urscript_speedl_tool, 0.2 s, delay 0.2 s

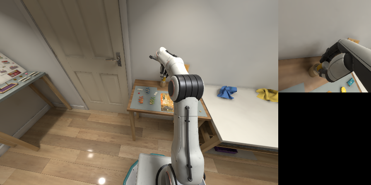R 248 518 776, 1 100 1, 74 -1 67, 24, tips 22 42 176, 34 85 178, 9 89 177, -14 61 79, -32 59 72. Base. Camera 638, 0 69 73, 100 0 0

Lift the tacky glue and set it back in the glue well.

speedl(in_tool([0.000, 0.000, 0.000, 0.00, 0.00, 0.00]), a=5)
rq_move(200)
set_thumb([0.000, -0.012, 0.002])
set_index([0.001, 0.010, 0.000])
set_middle([0.000, 0.010, 0.002])
set_ring([0.000, 0.000, 0.000])
set_little([0.000, 0.000, 0.000])
set_base([0.000, 0.000, 0.00])
